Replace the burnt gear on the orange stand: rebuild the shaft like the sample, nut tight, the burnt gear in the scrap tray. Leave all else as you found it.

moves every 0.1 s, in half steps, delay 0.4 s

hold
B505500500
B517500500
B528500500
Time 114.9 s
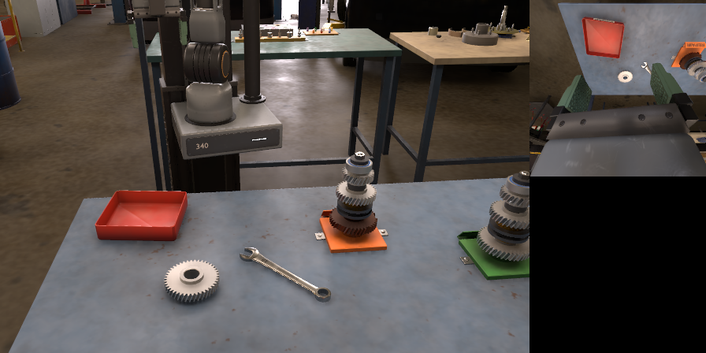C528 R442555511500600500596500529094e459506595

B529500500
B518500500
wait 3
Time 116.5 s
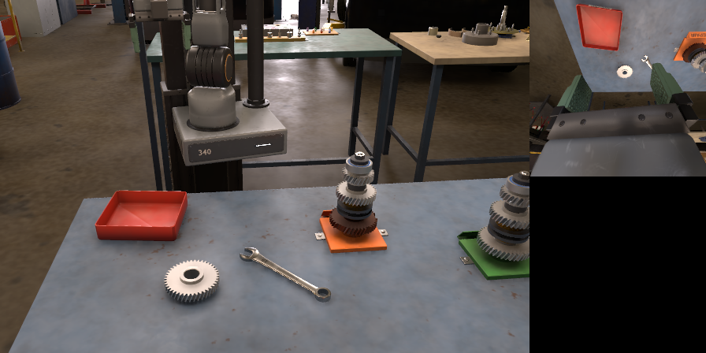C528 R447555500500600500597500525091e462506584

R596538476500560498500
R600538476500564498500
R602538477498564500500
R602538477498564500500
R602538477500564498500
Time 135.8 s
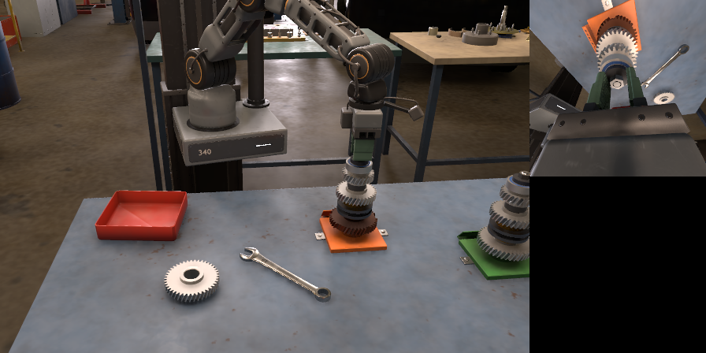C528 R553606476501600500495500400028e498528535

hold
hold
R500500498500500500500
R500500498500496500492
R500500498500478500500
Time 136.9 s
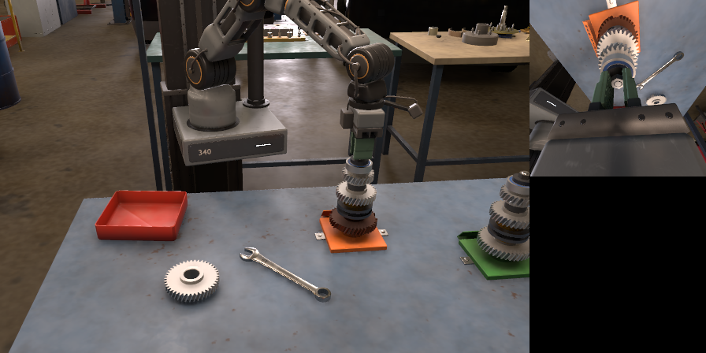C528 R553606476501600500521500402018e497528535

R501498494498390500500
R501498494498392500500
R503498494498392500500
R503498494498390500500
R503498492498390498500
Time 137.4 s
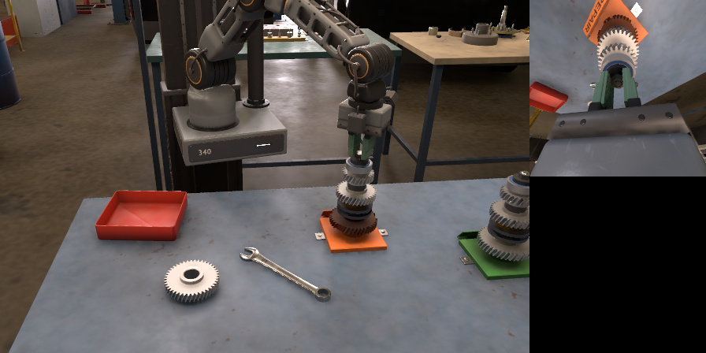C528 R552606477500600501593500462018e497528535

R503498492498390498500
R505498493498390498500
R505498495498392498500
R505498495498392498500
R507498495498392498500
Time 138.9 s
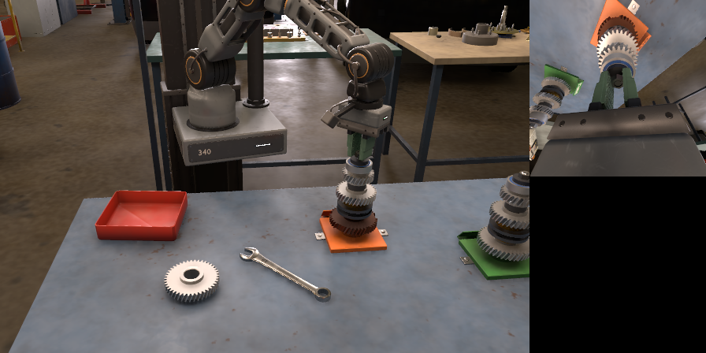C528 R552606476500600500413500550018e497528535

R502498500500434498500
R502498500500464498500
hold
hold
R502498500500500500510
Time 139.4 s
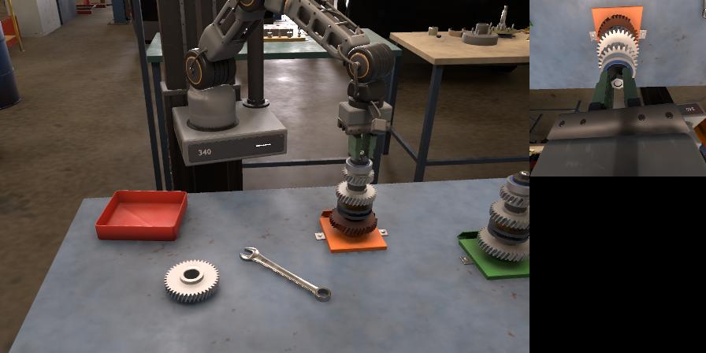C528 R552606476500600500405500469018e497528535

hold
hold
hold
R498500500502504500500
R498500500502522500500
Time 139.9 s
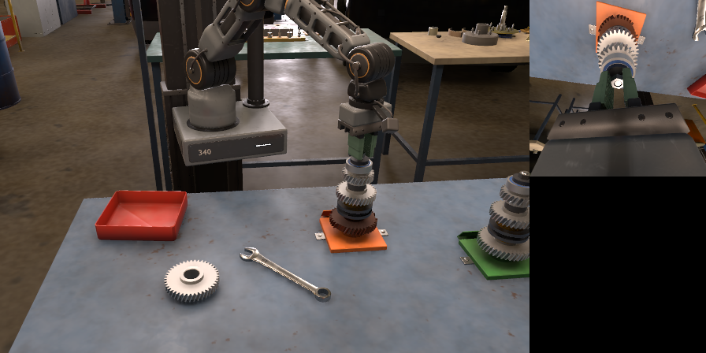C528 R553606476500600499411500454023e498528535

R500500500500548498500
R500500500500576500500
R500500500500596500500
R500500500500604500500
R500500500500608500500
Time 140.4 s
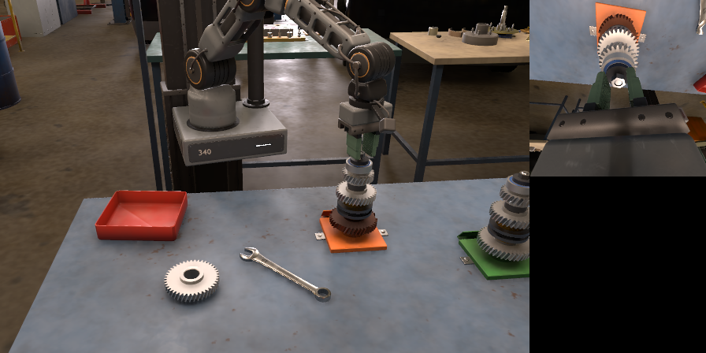C528 R553606476501600500405501470028e497528535

R500500500500608500500
R500500500500608500500
R500500500502608500500
R500500500502606500500
R500500500500608500500
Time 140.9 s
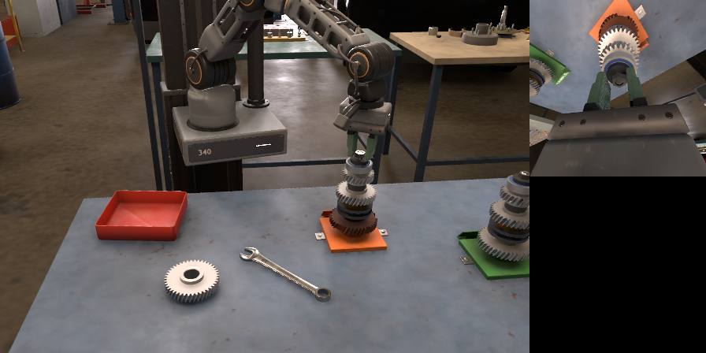C528 R553606476501600500420501560028e497528535

R500500500500608500500
R500500500500608500500
R498500500500608500500
R500500500500608500500
R500500500500608498500
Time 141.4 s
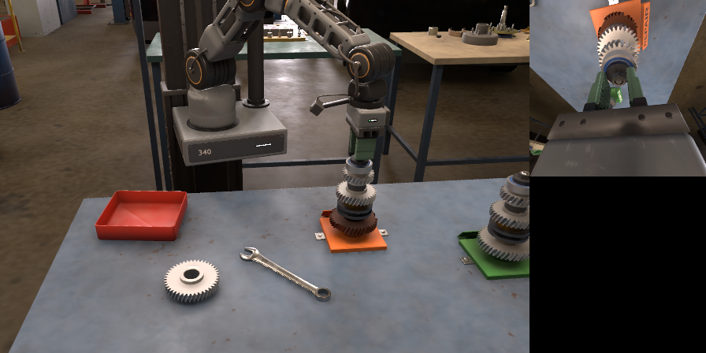C528 R553606476500600500508500600028e498528535

R500500500500606498500
R498500500502608500500
R500500500502608500500
R500500500500608500500
R500500500500606500500
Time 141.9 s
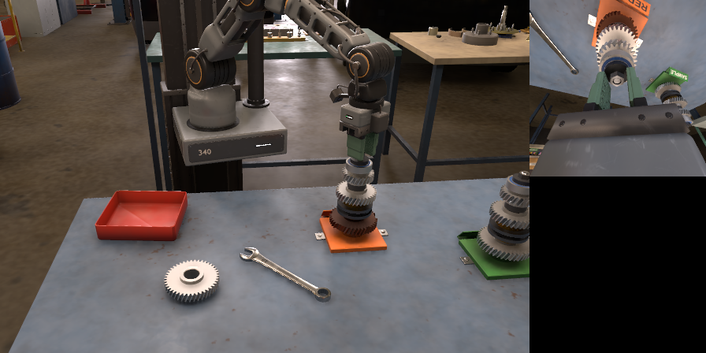C528 R553606476501600500584499555028e497528535

R500500500500606500500
R500500500500606500500
R500500500500608500500
R500500500500608498500
R500500500500606498500
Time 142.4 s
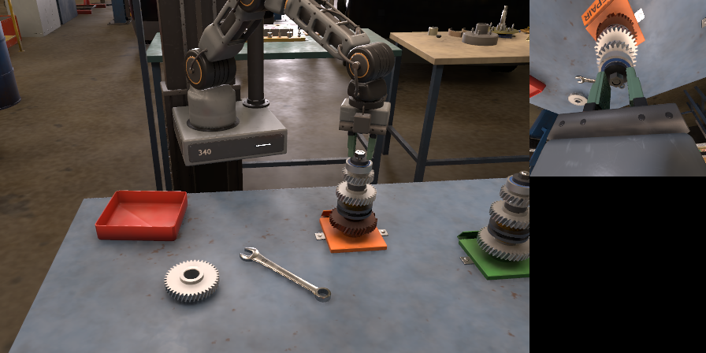C528 R552606476500600500587500450028e498528535

R500500500502584500500
R500500500502562500500
R500500500500536500500
hold
hold
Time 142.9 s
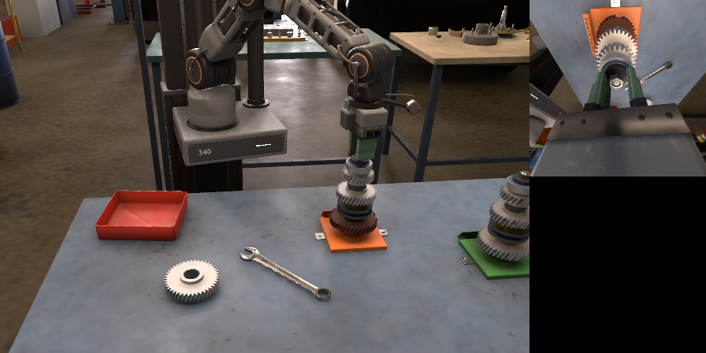C528 R553606476501600500511500401028e497528535

hold
R500500500500500500485
hold
hold
hold
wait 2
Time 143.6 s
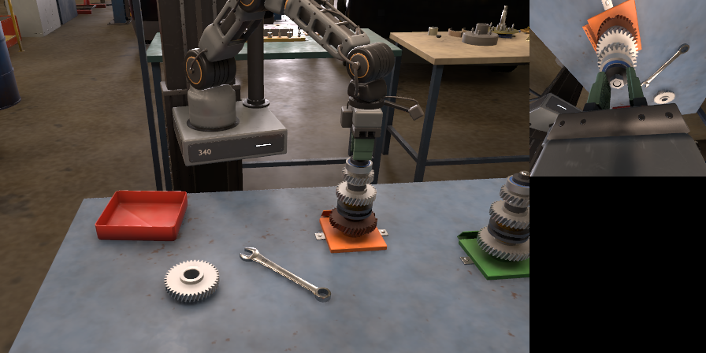C528 R553606476501600500495500400028e497528535

R498500498500496500500
R498500498500476500492
R498498498498452500500
R498498498498424500500
R499498496498402500500
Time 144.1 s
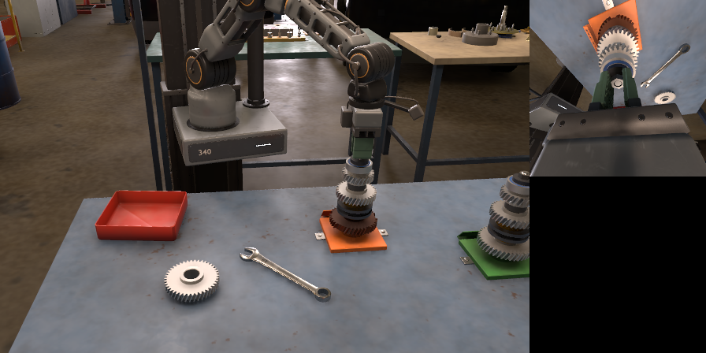C528 R553606476501600500496500400018e498528535

R499498496498394500500
R499498496498392500500
R501498494498392500500
R501498494498390500500
R501498494498390498500
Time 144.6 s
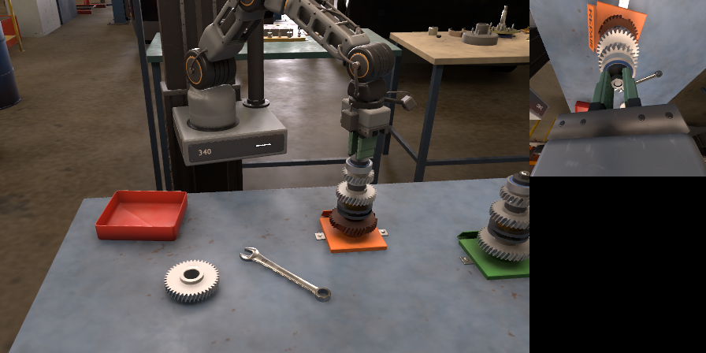C528 R553606477501600501555500417018e497528535

R501496494498392498500
R503496492498392498500
R503496492498392498500
R505496493498390498500
R505496493498392498500
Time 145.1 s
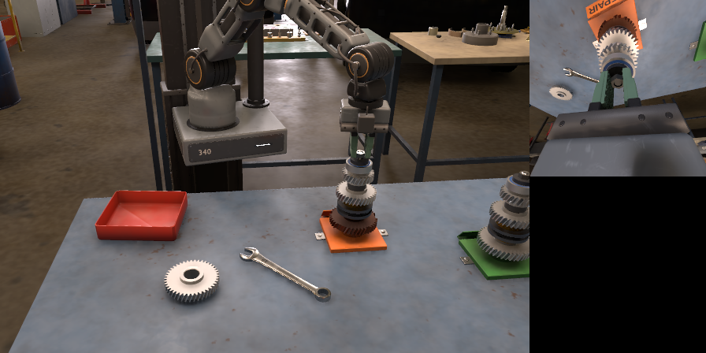C528 R552606477500600501599500512018e497528536

R505496493498392498500
R505496495498390498500
R507496495498392498500
R507494495500390498500
R506494497500390498500
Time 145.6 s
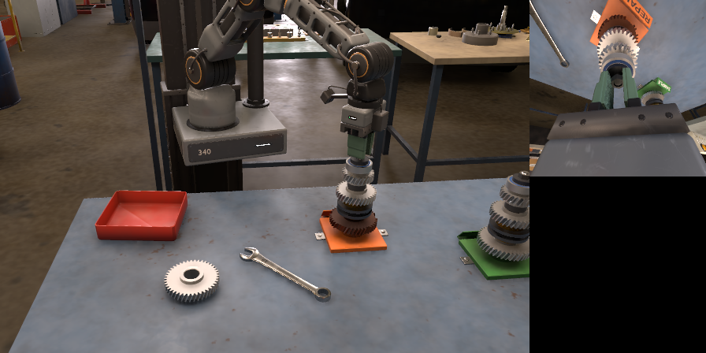C528 R552606477499600500544500590018e497528536

R506494497500390498500
R506494497500392498500
R506494499500392498500
R506494499500390498500
R504494500500390498500
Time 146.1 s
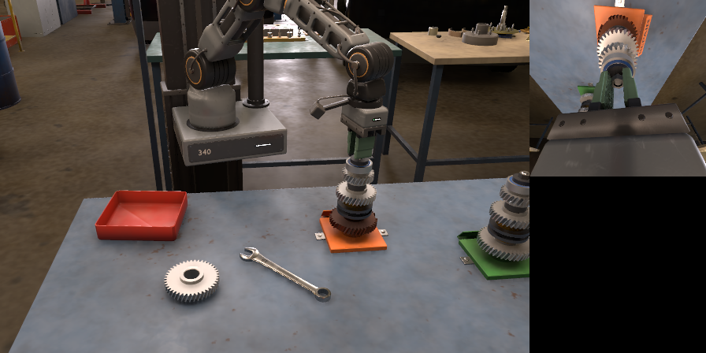C528 R552606476499600500456500590018e497528535

R504492500500390498500
R504492500500396498500
R502492500500412498500
R502492500500434500500
R502492500500464500500
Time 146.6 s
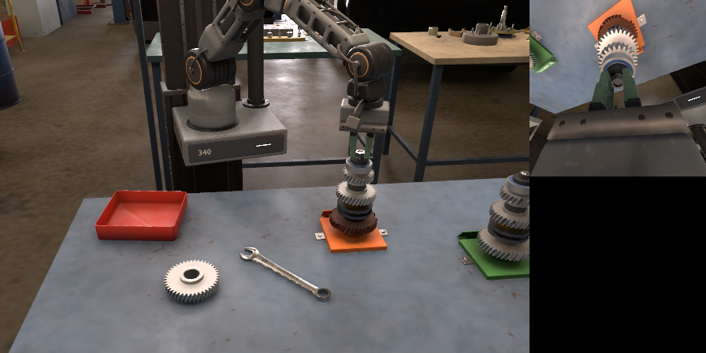C528 R552606476500600500400500502018e497528536

hold
hold
R500500500
hold
hold
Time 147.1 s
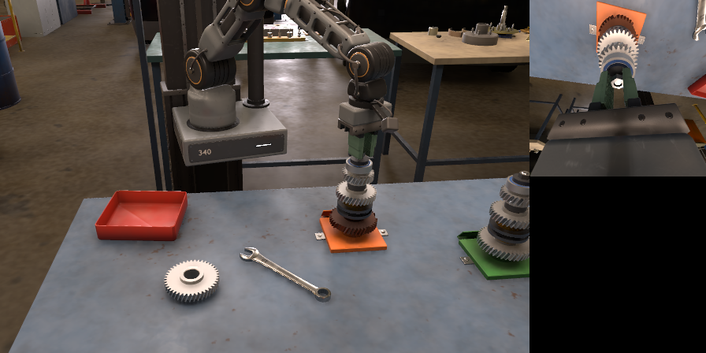C528 R552606476500600500411500454018e497528536

hold
R500500500500500500510
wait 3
R500500500500502500500
R500498500500518500500
R500494500502542500500
R500494500502570500500
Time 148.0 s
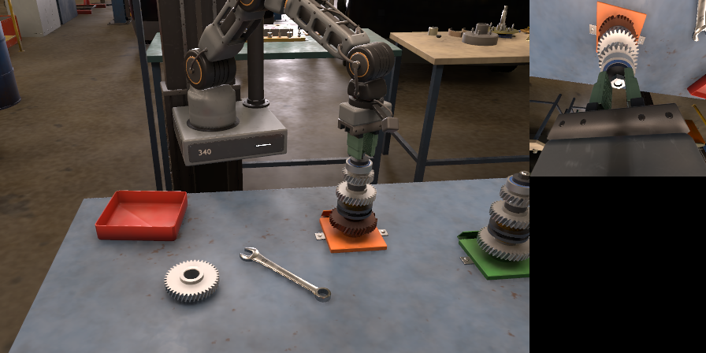C528 R552606476500600499411500454027e497528535

R500498500500594500500
R500502502500604500500
R500500502500608500500
R500500500500608500500
R500500498500608500500
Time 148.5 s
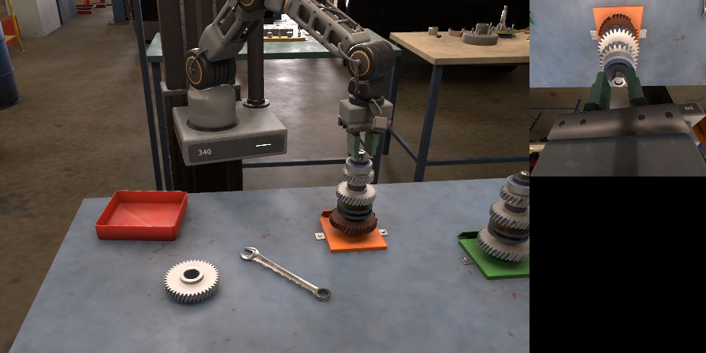C528 R552605476500600500402500482028e497528535

R500500500500608500500
R498500500500608500500
R500500500500608498500
R500500500500608498500
R500500500502608500500
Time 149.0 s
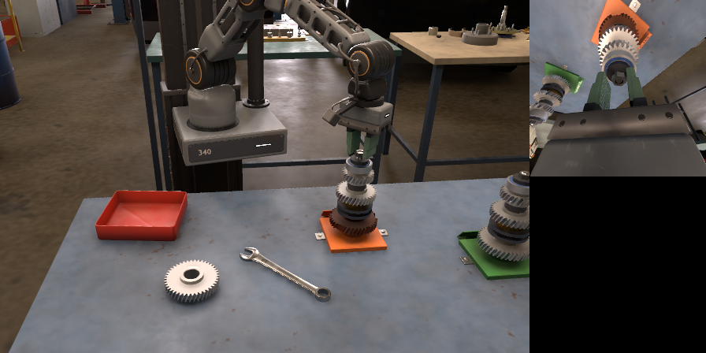C528 R553605476500600500439500579028e497528536

R500500500502608500500
R500502500500608500500
R500502500500608500500
R500500500500608500500
R500500500502608500500
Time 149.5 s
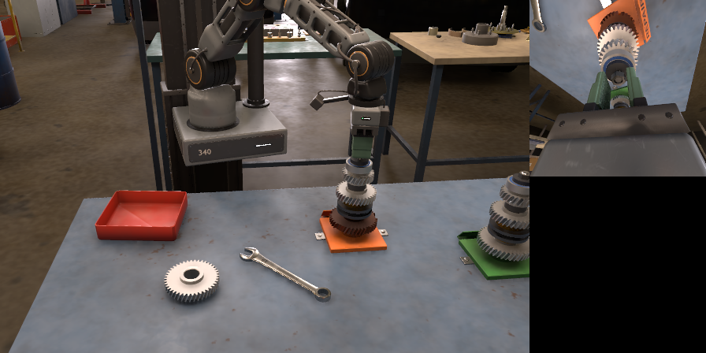C528 R552605476501600500534500594028e497528535

R500500500500608500500
R500500500500608500500
R500500500500608498500
R498500500500608498500
R498500500500608500500
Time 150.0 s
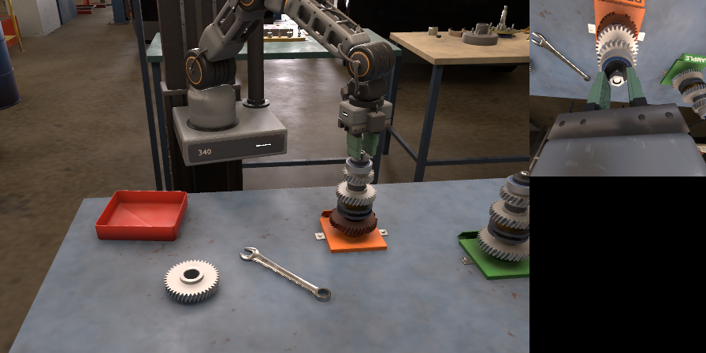C528 R553605476500600500598500522028e497528535

R500500500502608500500
R502500500502606500500
R500500500500604500500
R500500500500590500500
R500500500500568500500
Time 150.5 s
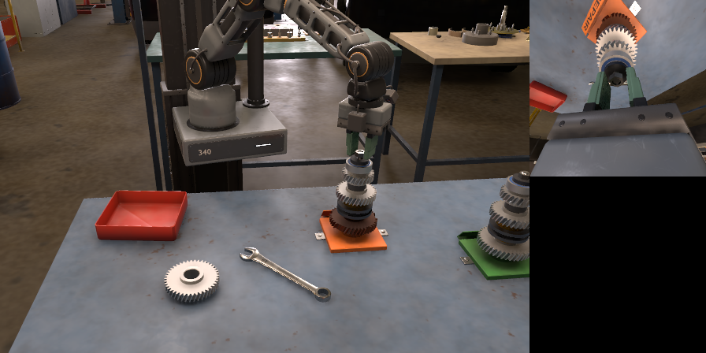C528 R552605476501600500571499429028e497528535

R500502500500542500500
hold
R500500500
hold
R498498500500500500485
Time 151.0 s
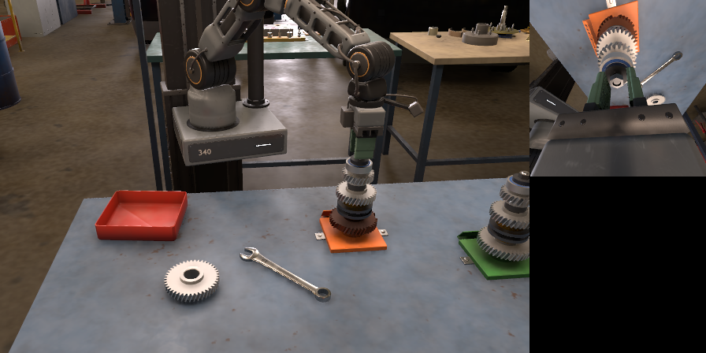C528 R553605476501600500503500400028e497528535

hold
R500500500
hold
hold
hold
R500500496500498500500
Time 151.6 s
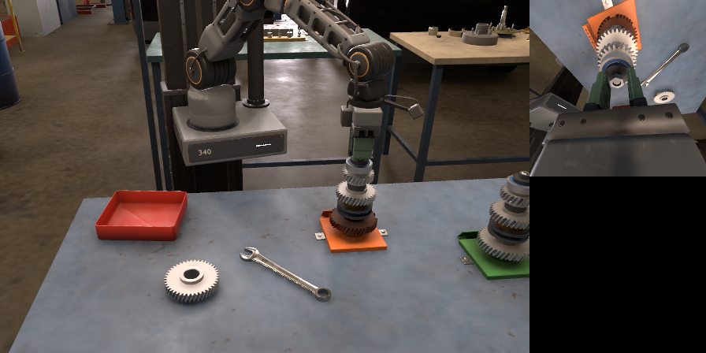C528 R552605476501600500495500400028e497528535

R500500496500480500492
R500500496498458500500
R501500496498430500500
R501498496498406500500
R501498496498394500500
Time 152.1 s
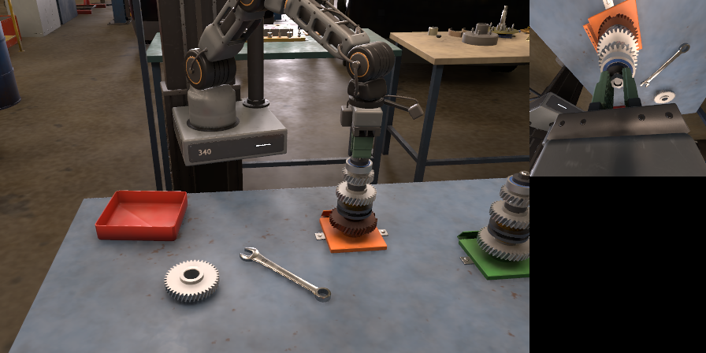C528 R552606476500600500498500400018e497528535

R501498496498390500500
R501498496498390498500
R501498494498390498500
R501498494498390498500
R503498494498390498500
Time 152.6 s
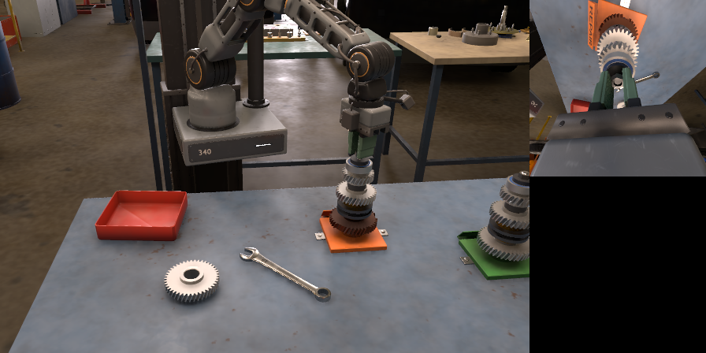C528 R552606477500600500559500420018e497528536

R503498494498390498500
R503496494498390498500
R503496494498392498500
R503496494498390498500
R503496494500392498500
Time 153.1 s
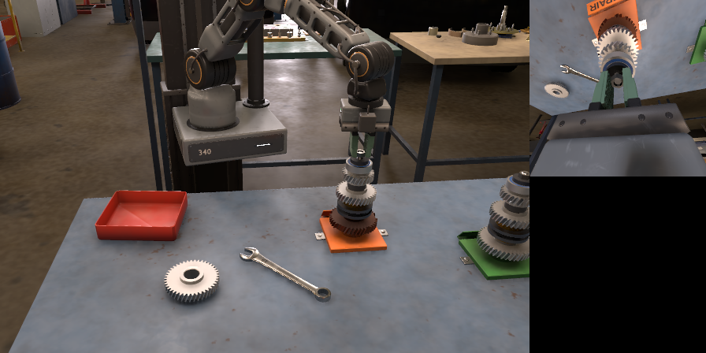C528 R552605477500600500598500517018e497528536

R505496495500392498500
R505496495500392498500
R504496497500390498500
R504496497500390498500
R504494497500390498500
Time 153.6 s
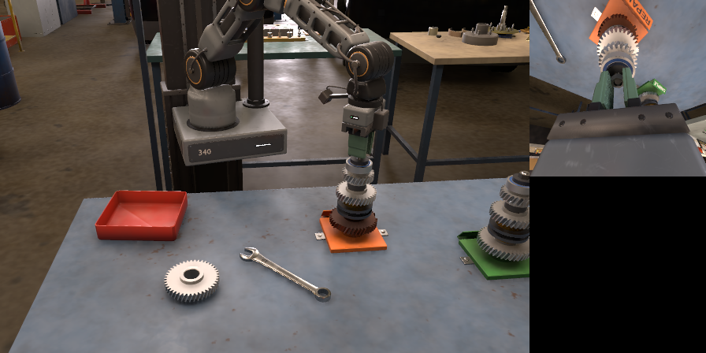C528 R552605477500600500538500592018e497528536

R504494497500390498500
R504494497500392498500
R504494499500390498500
R504494499500390498500
R502494498500390498500
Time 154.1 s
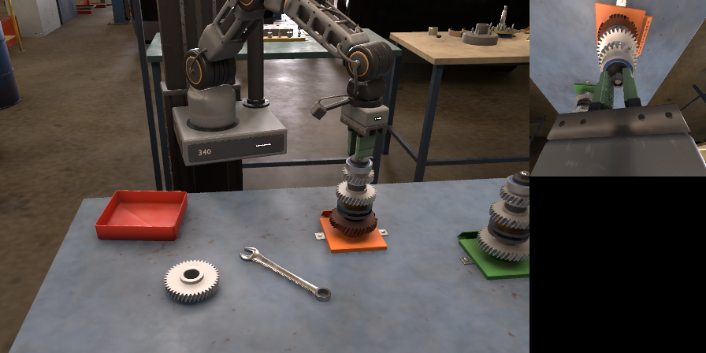C528 R552605476500600500443500582018e497528536

R502494498500394498500
R502494498500408498500
R502498500500432500500
R500500500498458500500
hold
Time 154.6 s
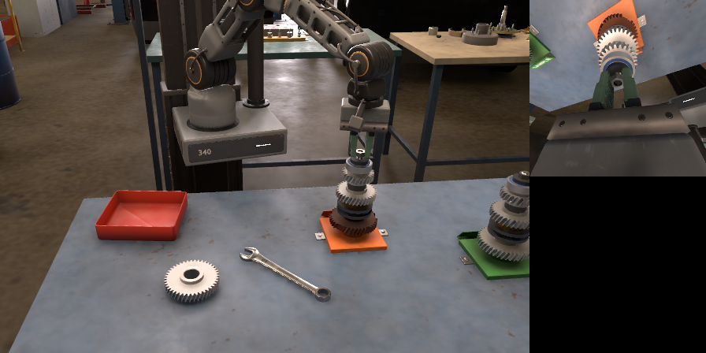C528 R552605476500600500400500495018e497528536

R500498498500498500500
hold
R500500500
hold
hold
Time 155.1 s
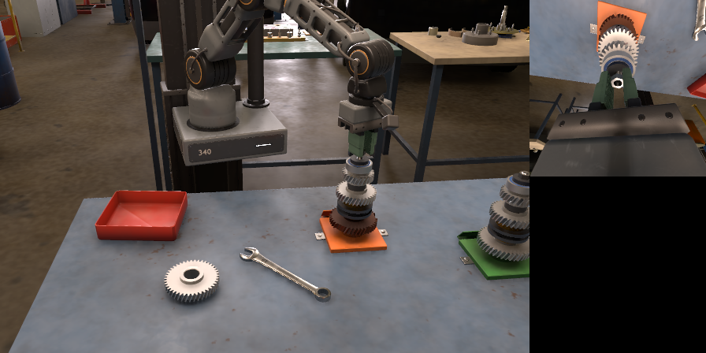C528 R552604476501600500411501454018e497528536

R500490500
R500480498
R497476490500504500500
R493478479500510500500
R489492460500518500500
R485510446500526500500
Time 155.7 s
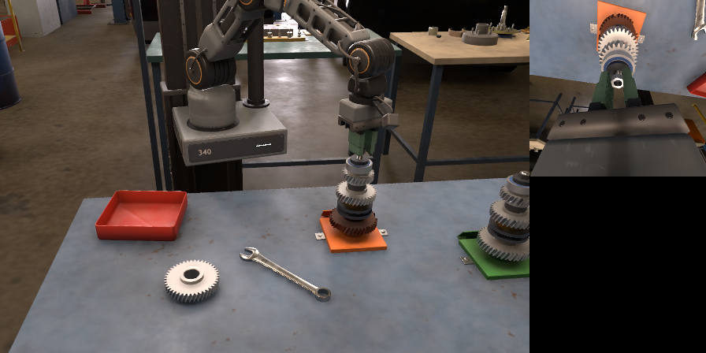C528 R552602476501600500411500454018e497528536

R480532431500534500500
R477544423500536500500
R477556423500536500500
R480566431500532500500
R483578441498528500500
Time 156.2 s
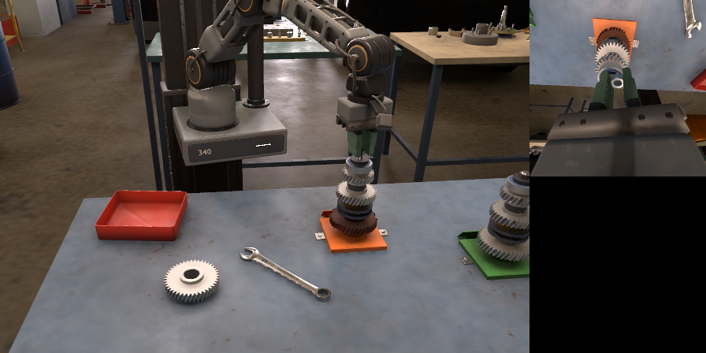C528 R549603464500600500404500472018e497533529

R488586452498522500500
R490592465500518500500
R493594473500514500500
R495596479498508500500
R498596486498506500500
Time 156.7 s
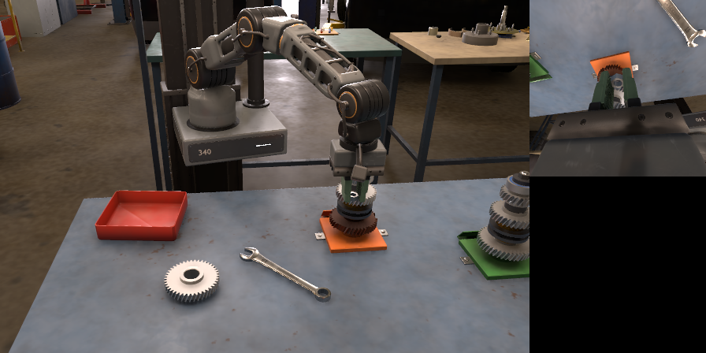C528 R544622447500600500400500500018e499552516

R499588492
R500576496
R500558498
R500540500
R500524500
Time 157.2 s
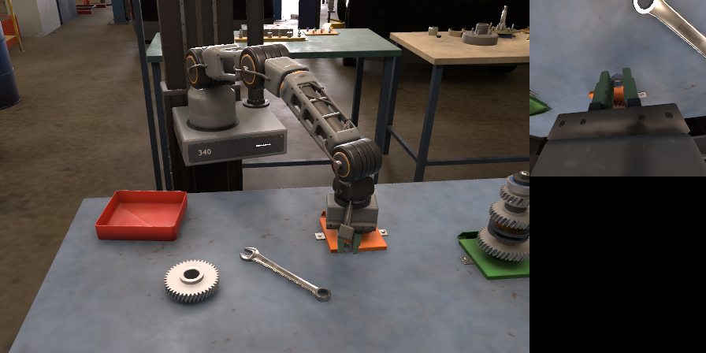C528 R543645442500600500400500508018e500567511

R500518500
R500512500
hold
hold
R500502500500502500513
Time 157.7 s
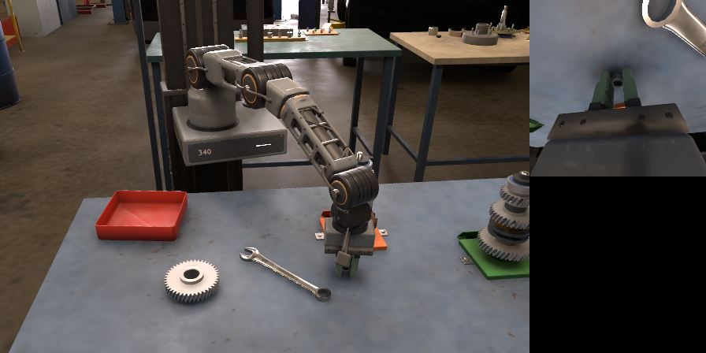C528 R543657442500600500400500508018e501577509

hold
hold
hold
hold
hold
hold
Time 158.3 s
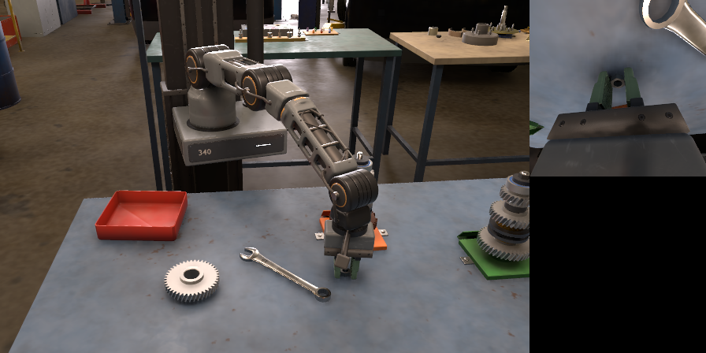C528 R543658442500600500400500509031e501579509

hold
R500486502500500500540
R498468504500500500540
R499444506500500500540
R499426508500500500540
R501408508500498500540
R499398510500498500540
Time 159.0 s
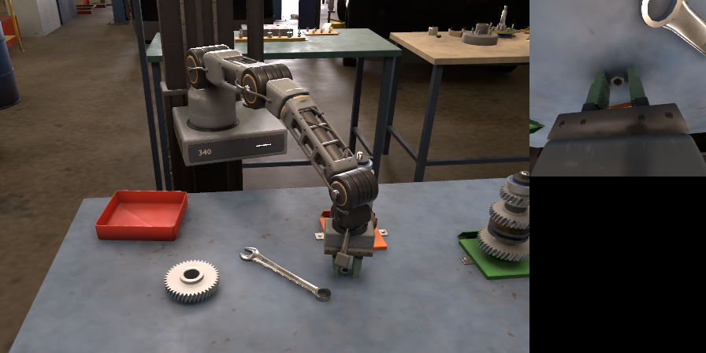C528 R543656442500600500400500509031e501577509

R500396514498500500534
R502396516496500501500
R501398522490498503500
R502400529482498502500
R505404541473496503500
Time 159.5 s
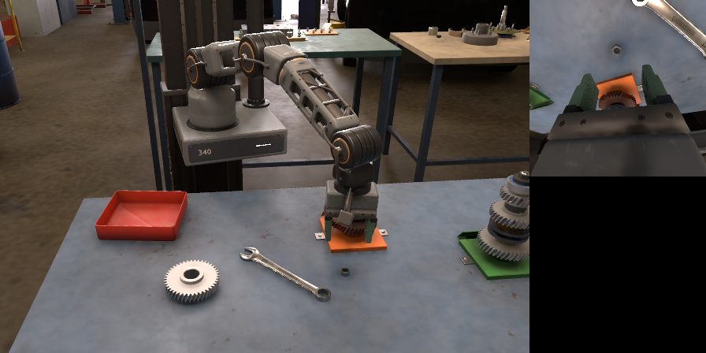C528 R543631444501600498400501508078e499556514

R508412547465494504500
R509428554459494503500
R509442558453494502500
R509458558451492502500
R511470558451492502500
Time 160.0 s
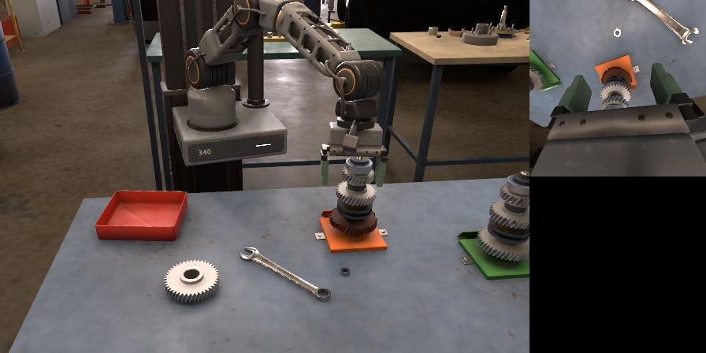C528 R544604453499598478400500505094e495532530

R511480558454492500500
R511486558454492500500
R511494558452492500500
R513504556452492498500
R514522552454494496500
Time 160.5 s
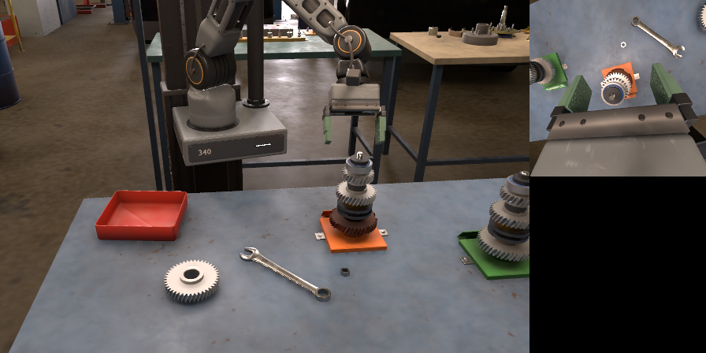C528 R547593469501578438400500498094e489516551

R510540548458494495500
R510556535470494496500
R507564521482496498500
R503566510490498499500
R501566504
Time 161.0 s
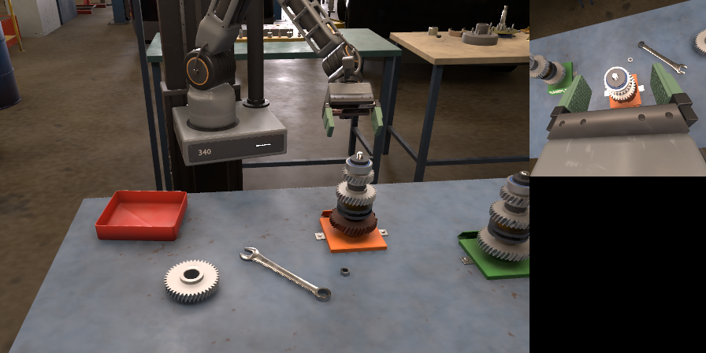C528 R550597484508546412400500491094e492515558

R500566500498500500500
R500564498
R500552500
R500538502
R500520500
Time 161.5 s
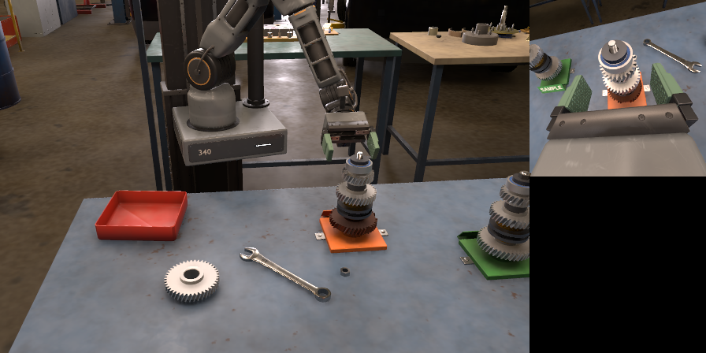C528 R551613487510538408401500489094e503522555

hold
hold
hold
R501502490
R501506478
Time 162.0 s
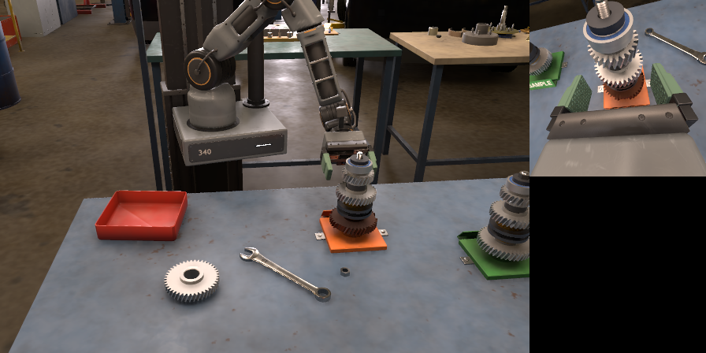C528 R551623487510537408401500489094e510529551

R503510464
R505512458
R505512460
R503510464
R502506472
R502504480
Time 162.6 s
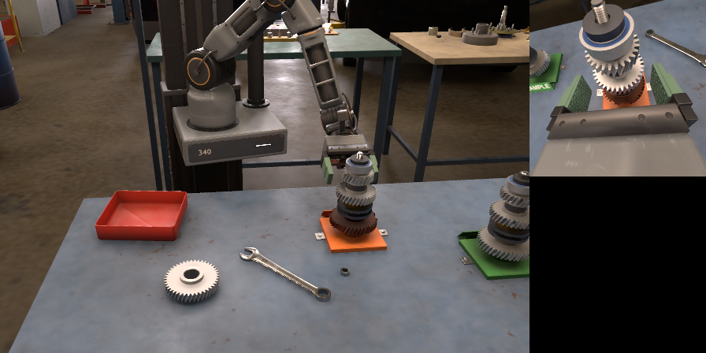C528 R551625483510537408401500489094e511531548

R501502490
hold
hold
R500500500500500500483
hold
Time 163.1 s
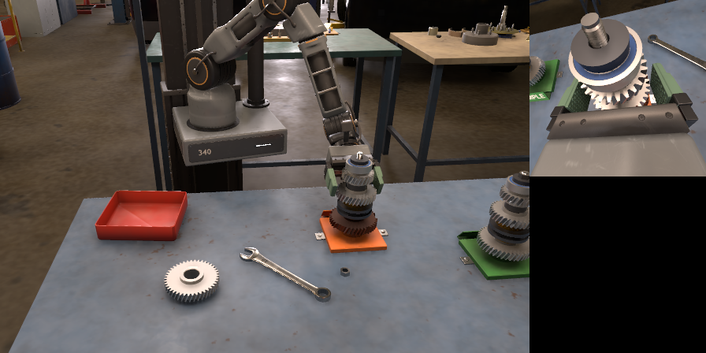C528 R552627474510537408401500489094e511534543

hold
hold
hold
hold
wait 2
R498492500
